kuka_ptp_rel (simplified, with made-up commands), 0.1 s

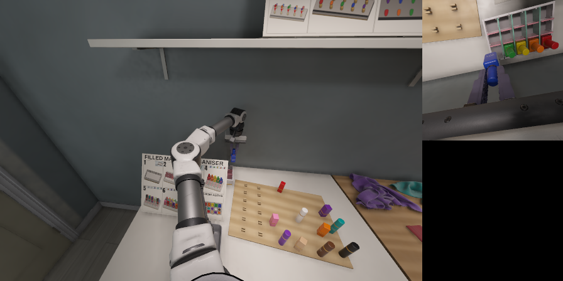R joints -25 95 92 60 85 91 147, 897 -56 199, 0 -1 -100, 2 100 -1, 17. Torso joints 682. Base. Camera 258 9 711, 82 8 -57, 10 -99 0

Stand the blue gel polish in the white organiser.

PTP_REL {A1 0.02, A2 0.09, A3 0.21, A4 -0.25, A5 0.39, A6 -0.18, A7 0.84}
GRIP(0.0)
